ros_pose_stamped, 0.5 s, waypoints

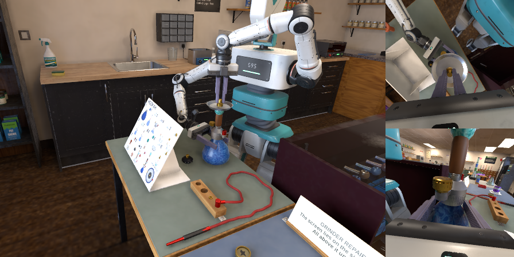R 346 8 101, -8 99 -14, 100 8 0, 86. L 348 -15 319, 0 1 -100, -77 64 0, 17. Base. Camera 1220 719 687, -63 -66 -42, -73 68 3
right_pose: {position: {x: 0.3459, y: 0.0079, z: 0.1006}, orientation: {x: -0.513, y: -0.556, z: -0.442, w: 0.483}}
right_gripper: {position: 0.0858}
left_pose: {position: {x: 0.3477, y: -0.0150, z: 0.3187}, orientation: {x: -0.426, y: 0.905, z: 0.003, w: 0.002}}
left_gripper: {position: 0.0169}
base: {forward: 0.0000, left: 0.0000, turn_left: 0.000}

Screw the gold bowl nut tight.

right_pose: {position: {x: 0.3474, y: 0.0073, z: 0.0978}, orientation: {x: -0.515, y: -0.555, z: -0.442, w: 0.480}}
right_gripper: {position: 0.0810}
left_pose: {position: {x: 0.3486, y: -0.0151, z: 0.3186}, orientation: {x: 0.096, y: 0.995, z: 0.001, w: -0.004}}
left_gripper: {position: 0.0000}
base: {forward: 0.0002, left: -0.0001, turn_left: 0.000}
